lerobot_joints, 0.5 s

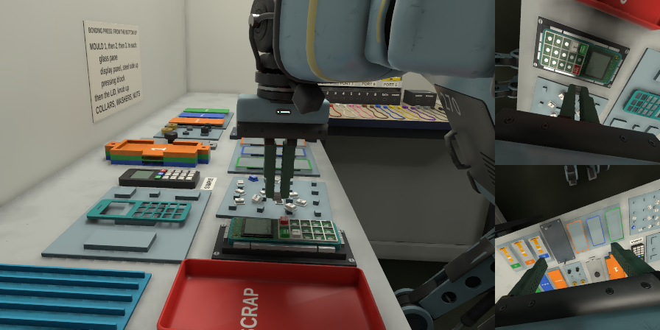R joints 158 34 -88 102 -53 105 -107, 409 -139 321, 0 0 -100, 0 100 0, 110. L joints 122 64 -90 123 92 -91 -22, 430 293 62, 1 0 -100, 99 16 1, 9. Torso joints 372. Base. Camera 399 785 250, 14 -94 -31, -99 -15 2
{"right_j1.pos": 157.7, "right_j2.pos": 33.8, "right_j3.pos": -88.4, "right_j4.pos": 101.5, "right_j5.pos": -53.5, "right_j6.pos": 104.7, "right_j7.pos": -106.9, "right_grip.pos": 100, "left_j1.pos": 122.4, "left_j2.pos": 64.3, "left_j3.pos": -90.0, "left_j4.pos": 122.6, "left_j5.pos": 92.0, "left_j6.pos": -91.4, "left_j7.pos": -22.3, "left_grip.pos": 8, "t1.pos": 371.7, "forward.pos": 0.0, "left.pos": 0.0, "turn_left.pos": 0.0}

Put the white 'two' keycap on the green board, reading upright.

{"right_j1.pos": 157.6, "right_j2.pos": 33.8, "right_j3.pos": -88.4, "right_j4.pos": 101.5, "right_j5.pos": -53.5, "right_j6.pos": 104.8, "right_j7.pos": -106.9, "right_grip.pos": 100, "left_j1.pos": 120.1, "left_j2.pos": 73.3, "left_j3.pos": -89.9, "left_j4.pos": 126.7, "left_j5.pos": 90.3, "left_j6.pos": -90.6, "left_j7.pos": -31.5, "left_grip.pos": 7, "t1.pos": 371.6, "forward.pos": -0.1, "left.pos": 0.1, "turn_left.pos": 0.0}
